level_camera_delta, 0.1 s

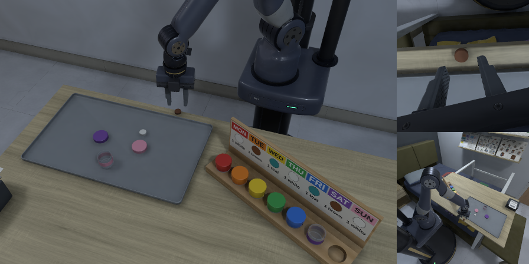R -78 818 883, 0 100 -1, 100 0 -9, 40. Base. Camera 871, -1 74 68, 100 1 0

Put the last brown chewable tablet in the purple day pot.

R499521502500500500500 B500500500
